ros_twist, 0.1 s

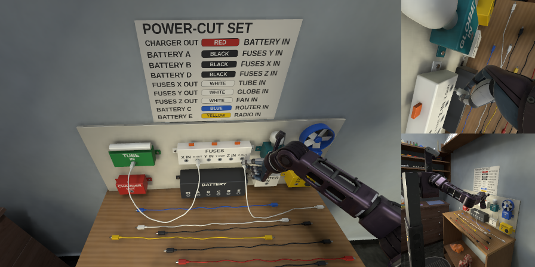R 561 -237 1023, 58 70 -41, 0 -50 -86, 3, tips 14 28 104, 13 48 106, 6 37 56, -8 35 50, -18 34 45. Base. Head -8 38. Camera 137 -15 1517, 78 -11 -61, -14 -99 0

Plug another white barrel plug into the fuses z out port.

twist: {linear: {x: 0.031, y: 0.002, z: -0.003}, angular: {x: 0.00, y: 0.00, z: 0.00}}
gripper: {position: 0.000}
thumb: {thumb_x: 0.000, thumb_y: 0.000, thumb_z: 0.000}
index: {index_x: 0.000, index_y: 0.000, index_z: 0.000}
middle: {middle_x: 0.000, middle_y: 0.000, middle_z: 0.000}
ring: {ring_x: 0.000, ring_y: 0.000, ring_z: 0.000}
little: {little_x: 0.000, little_y: 0.000, little_z: 0.000}
cmd_vel: {linear: {x: 0.000, y: 0.000}, angular: {z: 0.00}}
head: {pan: 0.00, tilt: 0.00}
